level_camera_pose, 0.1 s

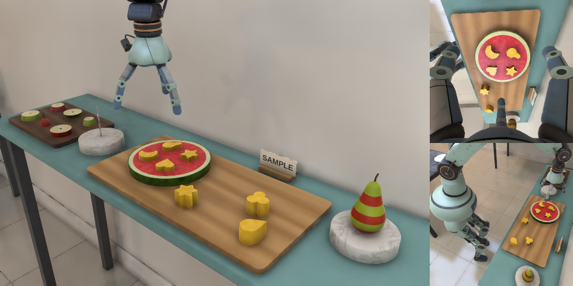R -143 317 875, 0 100 0, 96 0 28, 142, tips 0 -82 146, 70 40 147, -70 40 146. Base. Camera 489, 0 44 90, 100 0 0
R464579469500600500596500528142t500500500i500500500m500500500 B500500500

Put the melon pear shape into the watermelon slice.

R464578469500600500596500528142
